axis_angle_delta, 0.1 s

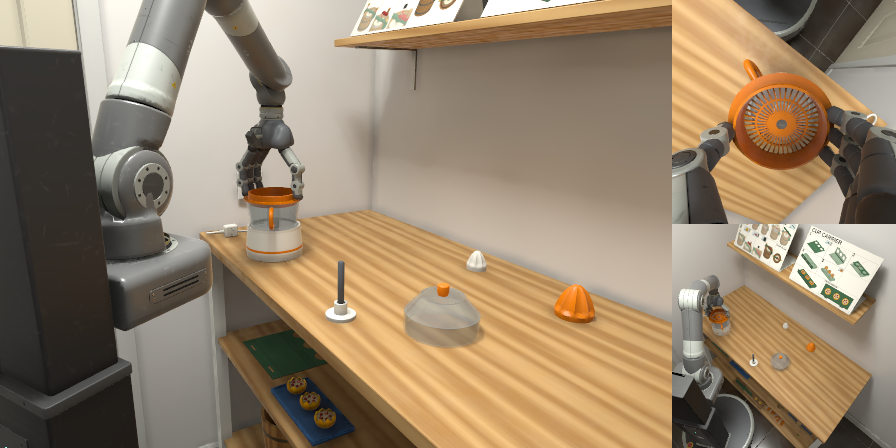R 585 118 177, -1 1 -100, -4 100 1, 122, tips 0 -77 175, 30 62 178, 0 69 178, -30 62 178. Camera -436 -673 434, 83 49 -26, 51 -86 1

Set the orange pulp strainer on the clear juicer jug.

position: 0.0 0.0 0.1; rotation: -0.78 0.62 -0.01 0.3; gripper: 12.7; thumb: 0.0 -0.3 0.0; index: 0.0 0.3 0.0; middle: 0.0 0.3 0.0; ring: 0.0 0.3 0.0
